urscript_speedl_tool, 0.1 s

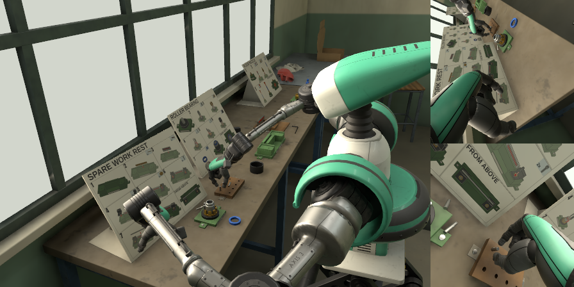R -6 738 1213, 9 99 11, -91 4 42, 6, tips 15 31 124, 15 62 125, 6 43 74, -10 40 66, -21 39 59. L -196 635 773, -40 91 12, -41 -6 -91, 39, tips 15 -10 125, 15 -83 126, 6 -44 74, -10 -40 66, -22 -39 59. Base. Camera 782, -1 42 91, 100 3 0

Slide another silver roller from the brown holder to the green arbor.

speedl(in_tool([0.002, 0.001, 0.020, 0.00, 0.00, 0.00]), a=5) # right
rq_move(239) # right
set_thumb([0.000, 0.000, 0.000]) # right
set_index([0.000, 0.000, 0.000]) # right
set_middle([0.000, 0.000, 0.000]) # right
set_ring([0.000, 0.000, 0.000]) # right
set_little([0.000, 0.000, 0.000]) # right
speedl(in_tool([0.000, 0.000, 0.000, 0.00, 0.00, 0.00]), a=5) # left
rq_move(152) # left
set_thumb([0.000, 0.000, 0.000]) # left
set_index([0.000, 0.000, 0.000]) # left
set_middle([0.000, 0.000, 0.000]) # left
set_ring([0.000, 0.000, 0.000]) # left
set_little([0.000, 0.000, 0.000]) # left
set_base([0.000, 0.000, 0.00])
